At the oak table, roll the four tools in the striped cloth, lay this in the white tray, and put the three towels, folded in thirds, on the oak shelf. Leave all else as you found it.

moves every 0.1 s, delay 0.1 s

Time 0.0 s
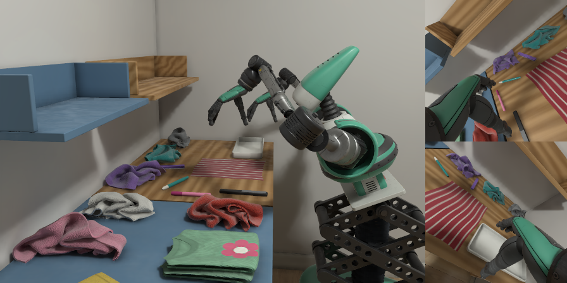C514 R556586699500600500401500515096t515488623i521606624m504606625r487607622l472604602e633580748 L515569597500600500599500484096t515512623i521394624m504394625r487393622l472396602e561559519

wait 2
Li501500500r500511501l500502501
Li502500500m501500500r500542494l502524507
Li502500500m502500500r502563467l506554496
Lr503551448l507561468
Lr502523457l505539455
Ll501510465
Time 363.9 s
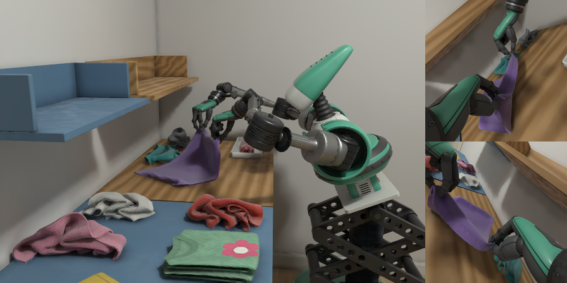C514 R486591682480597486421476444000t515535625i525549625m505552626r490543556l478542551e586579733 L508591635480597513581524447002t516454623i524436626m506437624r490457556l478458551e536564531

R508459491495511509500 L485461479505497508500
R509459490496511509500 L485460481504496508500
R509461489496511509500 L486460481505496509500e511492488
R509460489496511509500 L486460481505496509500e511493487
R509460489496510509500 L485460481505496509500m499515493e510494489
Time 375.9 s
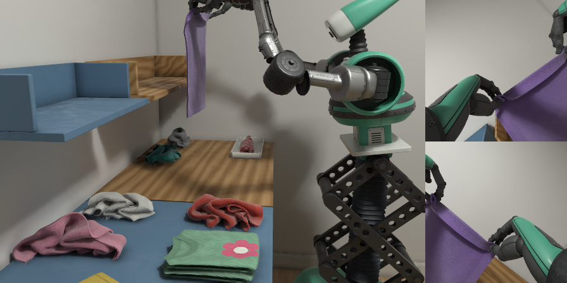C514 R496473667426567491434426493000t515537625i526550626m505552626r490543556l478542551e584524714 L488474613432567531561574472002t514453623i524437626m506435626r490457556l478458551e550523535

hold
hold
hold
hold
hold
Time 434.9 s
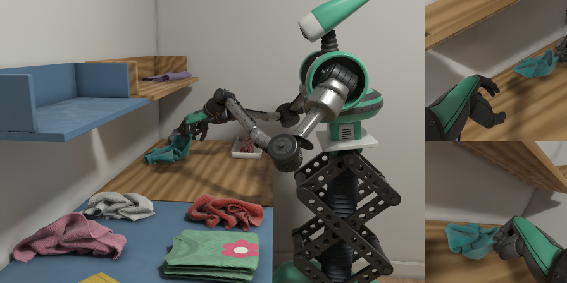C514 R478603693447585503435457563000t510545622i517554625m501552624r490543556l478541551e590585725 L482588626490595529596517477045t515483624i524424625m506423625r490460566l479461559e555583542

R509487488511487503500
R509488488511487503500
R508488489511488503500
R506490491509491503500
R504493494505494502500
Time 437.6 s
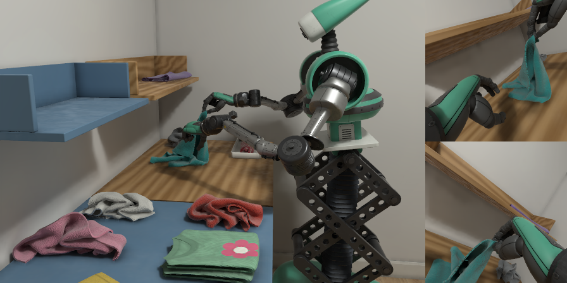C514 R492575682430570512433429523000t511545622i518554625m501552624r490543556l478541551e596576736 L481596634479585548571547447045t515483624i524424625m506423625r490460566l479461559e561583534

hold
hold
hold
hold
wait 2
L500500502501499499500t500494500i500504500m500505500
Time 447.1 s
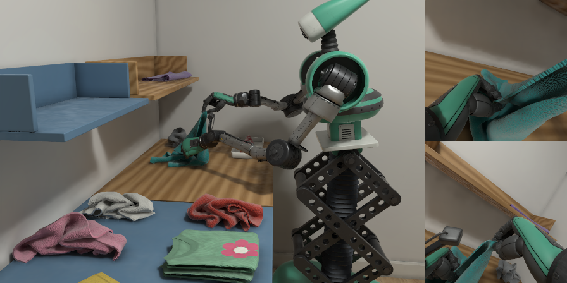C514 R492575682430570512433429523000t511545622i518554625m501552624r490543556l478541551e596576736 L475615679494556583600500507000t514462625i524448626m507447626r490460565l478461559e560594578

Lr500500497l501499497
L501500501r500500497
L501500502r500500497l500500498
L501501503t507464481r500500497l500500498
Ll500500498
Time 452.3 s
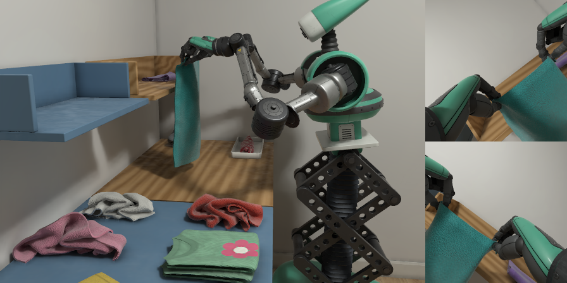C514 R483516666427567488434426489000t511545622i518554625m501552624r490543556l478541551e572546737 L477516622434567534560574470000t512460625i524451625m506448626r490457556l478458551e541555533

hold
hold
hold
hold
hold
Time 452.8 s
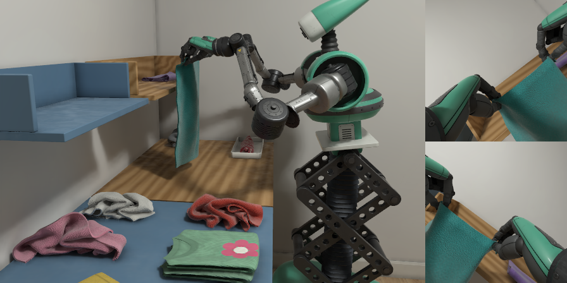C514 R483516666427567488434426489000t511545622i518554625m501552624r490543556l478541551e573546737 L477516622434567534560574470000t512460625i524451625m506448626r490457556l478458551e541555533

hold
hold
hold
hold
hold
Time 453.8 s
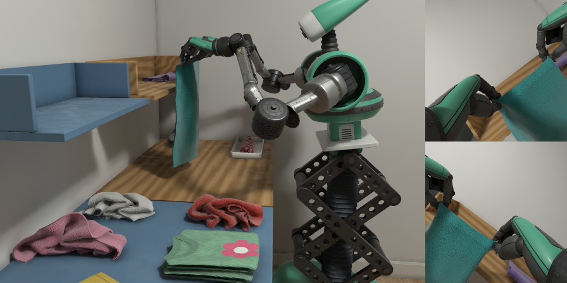C514 R483516666427567488434426489000t511545622i518554625m501552624r490543556l478541551e573546737 L477516622434567534560574470000t512460625i524451625m506448626r490457556l478458551e541555533

hold
hold
hold
hold
hold
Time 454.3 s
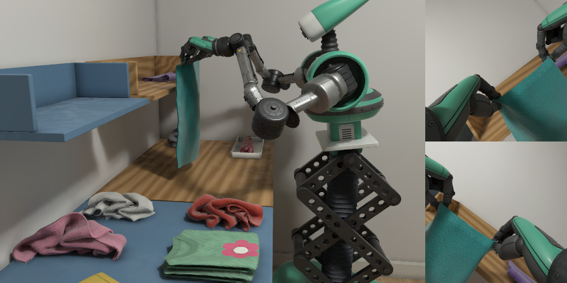C514 R483516666427567488434426489000t511545622i518554625m501552624r490543556l478541551e573546737 L477516622434567534560574470000t512460625i524451625m506448626r490457556l478458551e541555533

hold
hold
hold
hold
hold
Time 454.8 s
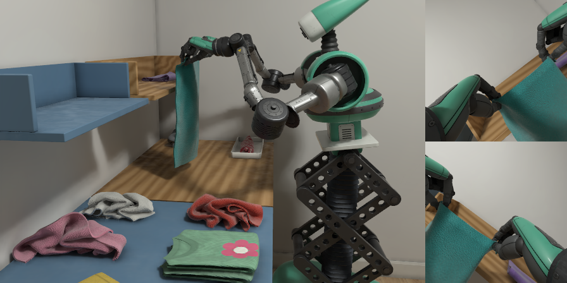C514 R483516666427567488434426489000t511545622i518554625m501552624r490543556l478541551e573546737 L477516622434567534560574470000t512460625i524451625m506448626r490457556l478458551e541555533

hold
hold
hold
hold
hold
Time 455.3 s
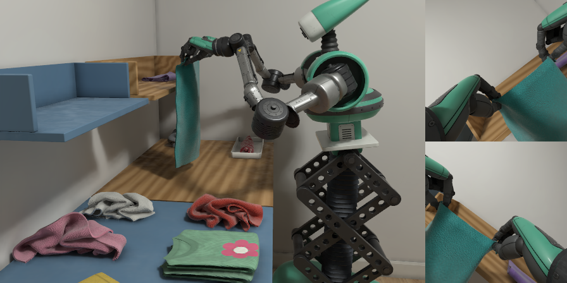C514 R483516666427567488434426489000t511545622i518554625m501552624r490543556l478541551e573546737 L477516622434567534560574470000t512460625i524451625m506448626r490457556l478458551e541555533

hold
hold
hold
R500496500 L500496499
R500492499 L500491498
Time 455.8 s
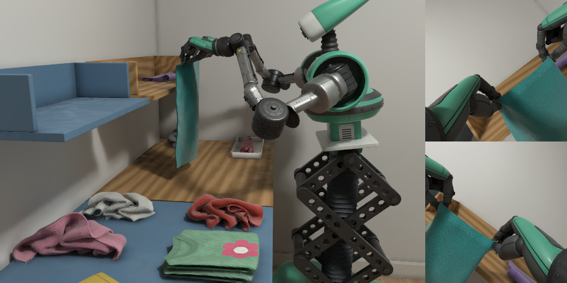C514 R483516666427567488434426489000t511545622i518554625m501552624r490543556l478541551e573546737 L477516622434567534560574470000t512460625i524451625m506448626r490457556l478458551e541555533

R499484497 L499483496500499500500
R498477496500501500500 L497476495
R497470496 L496470493500499500500
R497468495500501500500 L496467492500499500500
R497467495500501500500 L496466492500498500500
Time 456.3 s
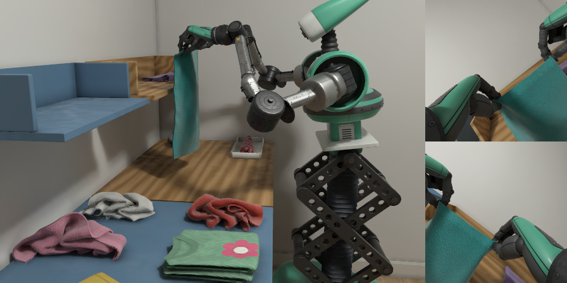C514 R482505664427567489434426490000t511545622i518554625m501552624r490543556l478541551e568542734 L475505620434567533560574470000t512460625i524451625m506448626r490457556l478458551e538550535

R497468495500501500500 L496466493e492478505
R497467496e488479489 L496466494500499501500
R497467497500501501500e490478489 L496466494500499501500
R496466498e492480490 L496465496501499501500
R496467499 L496465498
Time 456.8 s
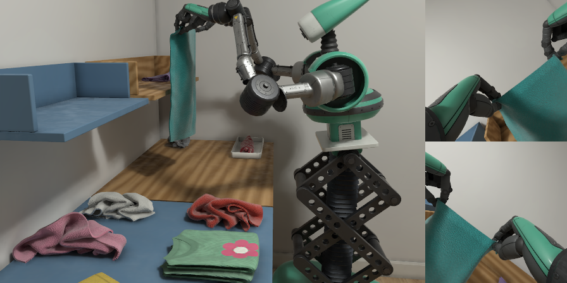C514 R480488662426567490434426491000t511545622i518554625m501552624r490543556l478541551e560531728 L473487616433567531561574472000t512460625i524451625m506448626r490457556l478458551e534539539

R496466501500500502500 L495466500501500502500
R496466501 L495466500
R496468501500500502500 L495468500500500502500
R496472500 L496471500500500502500
R497480500 L497480501
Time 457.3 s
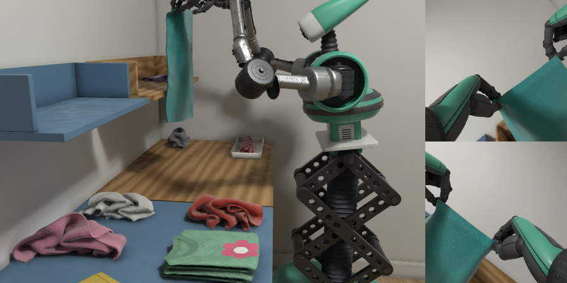C514 R477471663425565491435424491000t511545622i518554625m501552624r490543556l478541551e557521721 L470470616431565532559576472000t512460625i524451625m506448626r490457556l478458551e531528546

R499487500499499501500 L499488500
R500494501 L500495500
R500498501500500501500 L500498500
L500499500
hold
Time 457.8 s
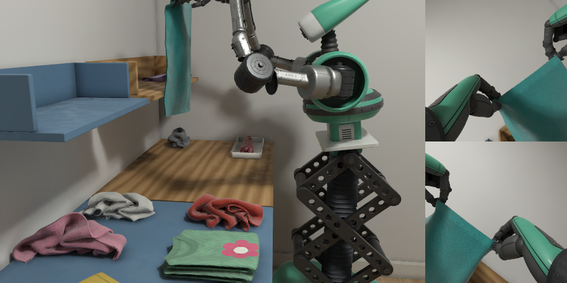C514 R476466663424564490436424492000t511545622i518554625m501552624r490543556l478541551e556518719 L469465616431565532558576472000t512460625i524451625m506448626r490457556l478458551e530524548

hold
hold
hold
hold
hold
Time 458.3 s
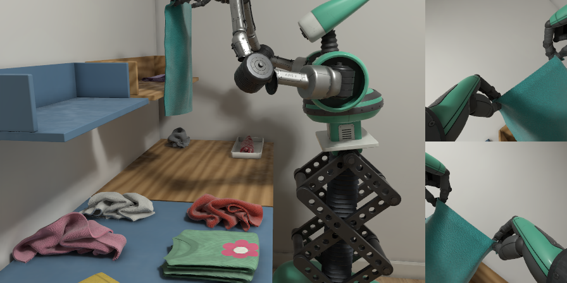C514 R476466663424564490436423492000t511545622i518554625m501552624r490543556l478541551e556518719 L469465616431564532558576473000t512460625i524451625m506448626r490457556l478458551e530524548

hold
hold
hold
hold
hold
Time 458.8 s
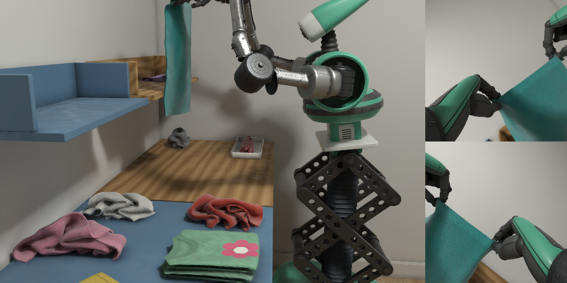C514 R476466663424564490436423492000t511545622i518554625m501552624r490543556l478541551e556518719 L469465616431565532558576473000t512460625i524451625m506448626r490457556l478458551e530524548

hold
hold
hold
hold
hold
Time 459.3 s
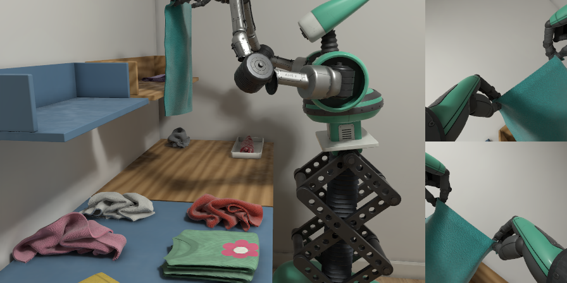C514 R476466663424564490436423492000t511545622i518554625m501552624r490543556l478541551e556518719 L469465616431565532558576473000t512460625i524451625m506448626r490457556l478458551e530524548

hold
hold
hold
hold
hold
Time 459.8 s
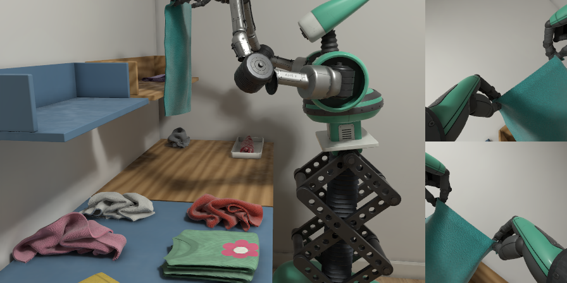C514 R476466663424564490436423492000t511545622i518554625m501552624r490543556l478541551e556518719 L469465616431565532558576473000t512460625i524451625m506448626r490457556l478458551e530524548

hold
R498499500 L498500500
R494498501 L493500501
R486497502 L486500502
R479496503 L480500503
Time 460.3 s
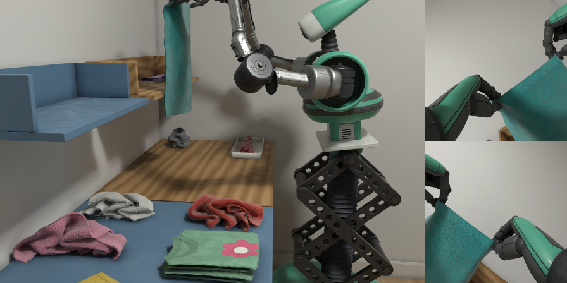C514 R475466663424564490436423492000t511545622i518554625m501552624r490543556l478541551e556518719 L467465617431565532558576473000t512460625i524451625m506448626r490457556l478458551e530524549

R474496503 L475500504
R472495503 L473501505
R472496504e496492489 L472501505
R473497504e496492489 L472502505
R474500504500500500500e496494489 L473504504
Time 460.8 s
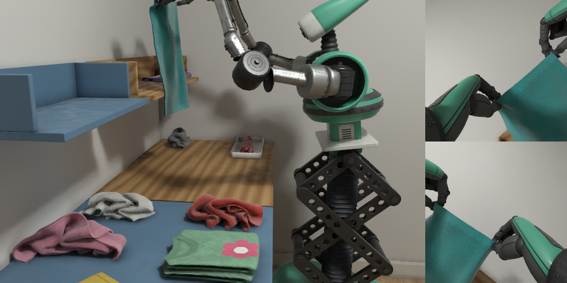C514 R461464665424565490436424492000t511545622i518554625m501552624r490543556l478541551e553515713 L454466619431565532559576472000t512460625i524451625m506448626r490457556l478458551e529522554

R473505504500500499500 L473507504500499499500
R472506504500500499500 L473507503
R473507504500500499500 L474508504499500499500
R475510503500499499500 L475511504499500499500
R476512503500500499500 L476512503499500499500
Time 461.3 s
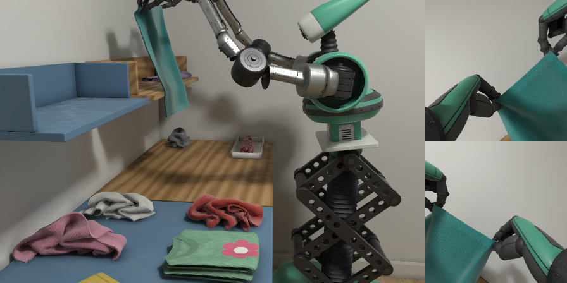C514 R447467667426567490434425492000t511545622i518554625m501552624r490543556l478541551e551512706 L441469621432566531560575472000t512460625i524451625m506448626r490457556l478458551e528520561

R477515504500500498500 L477515503500500499500
R478516503 L478517503500500498500
R479518503500500498500 L479519503499500498500
R480520503 L480519503
R482521502501500498500 L483521503499500499500
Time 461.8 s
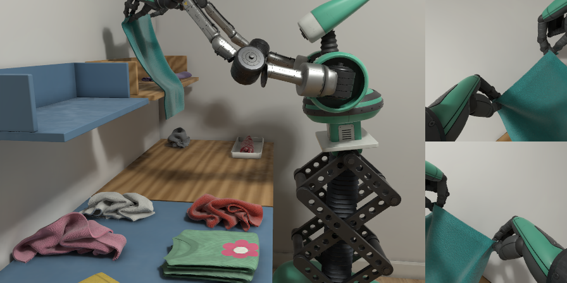C514 R434476669429569490431428491000t511545622i518554625m501552624r490543556l478541551e549512699 L427479623435569530563572471000t512460625i524451625m506448626r490457556l478458551e527519567

R485523502 L485523502499500498500
R487524501500500498500 L487525502
R488526503 L489526502499499499500e499509499
R491526502500500499500 L491527502
R494527501 L494526500500500499500
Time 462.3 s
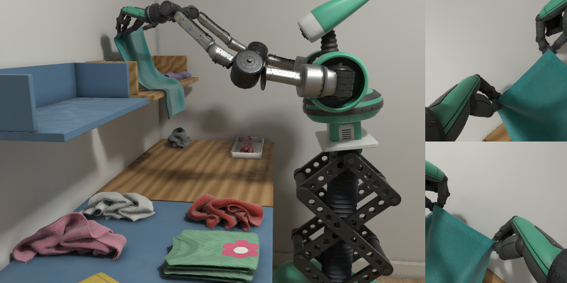C514 R427489670431572491429430491000t511545622i518554625m501552624r490543556l478541551e547515695 L420492624436571529565570470000t512460625i524451625m506448626r490457556l478458551e527522569

R496526501 L496526500
R497523501 L497522500
R498516500 L498516501
R499510500 L500510500
L501504500
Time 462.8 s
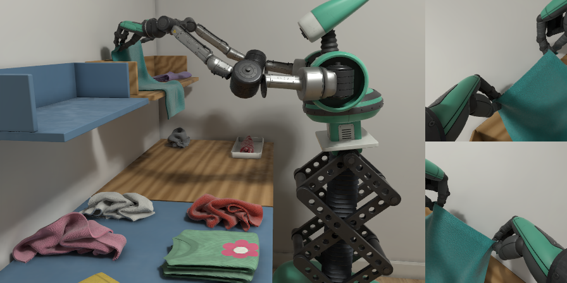C514 R425500670431572491429430491000t511545622i518554625m501552624r490543556l478541551e546523699 L417503624437572529565570470000t512460625i524451625m506448626r490457556l478458551e526530567

R501501500
hold
hold
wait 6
R501501500 L501501500
R502504500 L502504500
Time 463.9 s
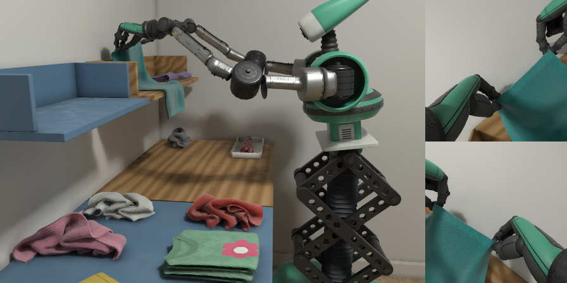C514 R424501670431572491429430491000t511545622i518554625m501552624r490543556l478541551e546524699 L418504624437572529565570470000t512460625i524451625m506448626r490457556l478458551e526531567

R504510500 L503509499
R506514499e503511513 L505513499
R507518499 L506517499
R508519499 L506518499
R509520499 L508518499
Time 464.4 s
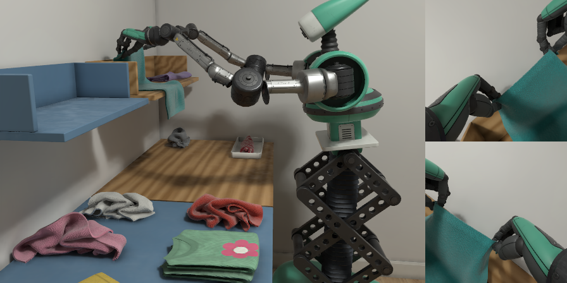C514 R427508670431572491429430491000t511545622i518554625m501552624r490543556l478541551e547529704 L420510624437572529565570470000t512460625i524451625m506448626r490457556l478458551e527536564

R511518499 L510516498
R513517498 L512516499
R514516498 L513515498500500501500
R515516498500500500500 L514514498
R515516498500500501500 L514514498
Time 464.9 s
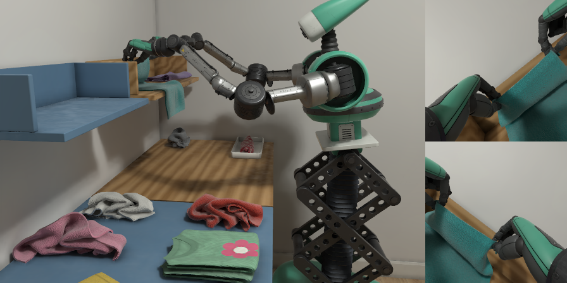C514 R433517669431572491429430491000t511545622i518554625m501552624r490543556l478541551e550539711 L424518623436571529565570470000t512460625i524451625m506448626r490457556l478458551e528545558

R515516498 L514514498500501500500
R515515498 L514514498
R516515498 L515514498e507512486
R516515498 L515513498e507511486
R516516497 L515513498500500500500
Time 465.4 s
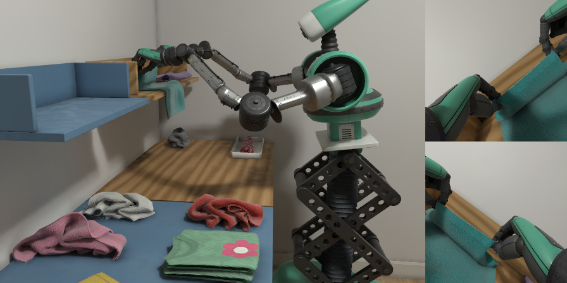C514 R441525668430571491430429491000t511545622i518554625m501552624r490543556l478541551e554547717 L432526622436571530564571470000t512460625i524451625m506448626r490457556l478458551e532553551

R515515498 L515513498
R515515498 L515513498
R515515498e510507510 L514513498
R514514498501500499500e509506509 L513513498499500499500
R512512498 L512511498
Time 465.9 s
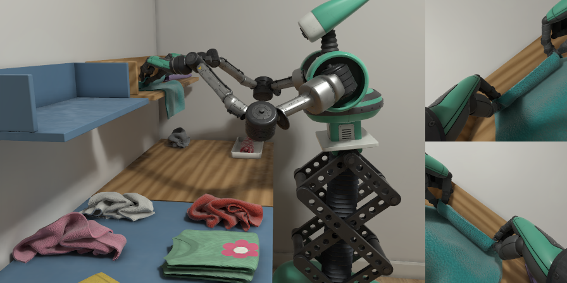C514 R449534667430571491430429491000t511545622i518554625m501552624r490543556l478541551e559554721 L440534621436571529564571470000t512460625i524451625m506448626r490457556l478458551e536559545

R508510498500499498500 L508508499
R504505500 L504504499500500499500
R502502500 L502502500
hold
hold
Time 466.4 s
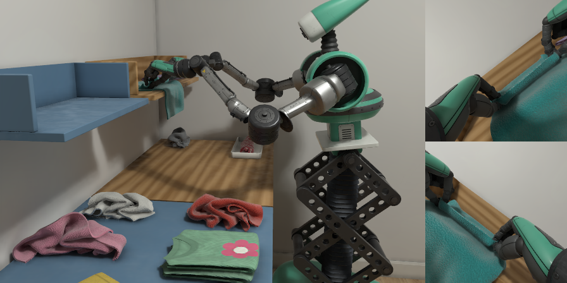C514 R453538666431572491428431491000t511545622i518554625m501552624r490543556l478541551e562556723 L443537620437572529565569470000t512460625i524451625m506448626r490457556l478458551e538562543

hold
R501500500500500501500 L501500500500500501500
R501500500500500502500 L501500500501500502500
R502500500500500503500 L502500499502500503500
R502499500499500505500 L503500499502500505500
R503499500499500507500 L503501499502500506500
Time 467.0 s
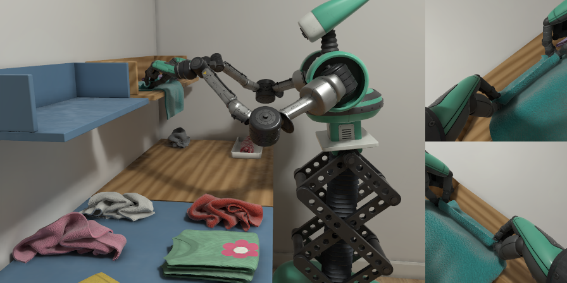C514 R453538666430570491430429491000t511545622i518554625m501552624r490543556l478541551e562557724 L444537620435570530564571471000t512460625i524451625m506448626r490457556l478458551e539563543

R503500500499500508500 L503501500503501507500
R503500500499500508500 L504501500503501507500
R503501500499500506500 L504501500503500506500
R502501500500500504500 L502500500502500504500
R501500500500500503500 L501500500501500502500
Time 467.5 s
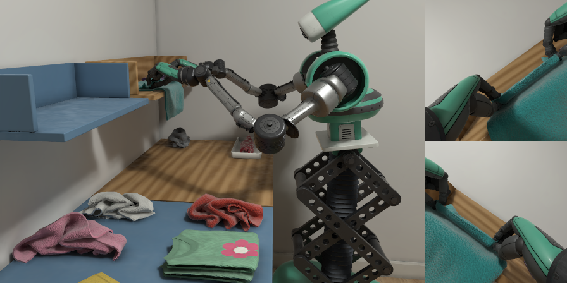C514 R454538666421560489440420492000t511545622i518554625m501552624r490543556l478541551e565563724 L445537620427560534554580475000t512460625i524451625m506448626r490457556l478458551e542568541

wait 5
L500500500
hold
hold
Rt507524488i502484493m504489494l500500501 Lt507467484i495514493m499516491r500500501
R501499500t506509496i504494497m504497497r500500503l501499503 Lt504484493i498503498m500504496r500500503l500500502
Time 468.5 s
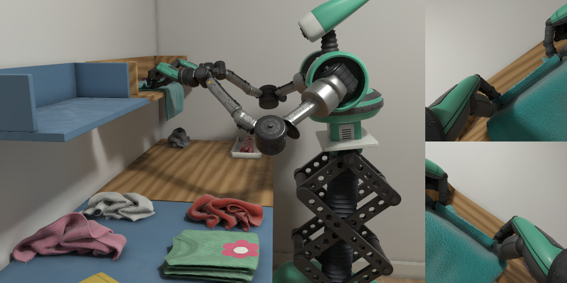C514 R454538666420559490442419492000t511545622i518554625m501552624r490543556l478541551e566564724 L445537620427559534554581475000t512460625i524451625m506448626r490457556l478458551e543569542

Rt504490502i504506500m503508501r500499504l501498507 Lt503504499i499488501m500491499r500502507l501502504
Rt501484502i504510500m501512501r500498508l500499505 Lt502512500i500484501m500487500r500503508l501503507
Rt500482503i502509500m501512501l500499503 Lt502514500i499484500m500488500r500502506
Rt500489501l500500502 Li499491499r500501503l500501504
Rt500496500i500502500m500502500r500500502 Lt500510501i499498500m500498500r500500502
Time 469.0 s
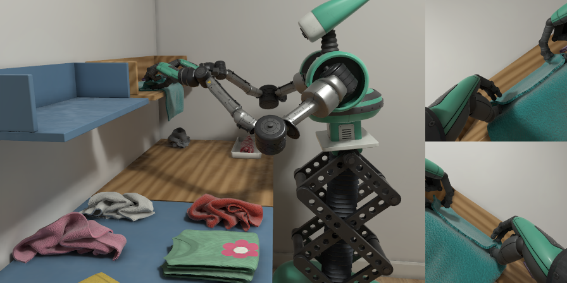C514 R454538666420559489442419492020t515530624i524565625m507565625r490541564l478539557e566564724 L445536620427559534553581475017t515466623i524435626m506435625r490460565l479461558e543569542

Rt500498500l501500502 Lt500510501i500501500
R500499500 L501501500t500510502m500501500
R501498499 Lt500511502
R502497499t500498501 L502500499t500511502
R502497499 L503499499t500511502
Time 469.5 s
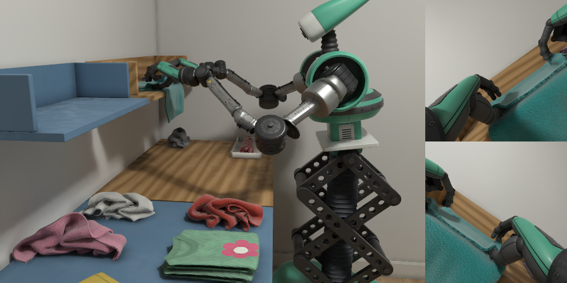C514 R455537666420559489442419492022t515528624i524566625m506566625r490541566l479539559e566564724 L445536620426559534553581475020t515469623i524434625m506434625r490460566l479461559e543569541

R503496500 L503499499
R503496500t500501500 L503499500t500509502
R504497500 L504500500
R504497499 L504500499
R504498499 L503500499
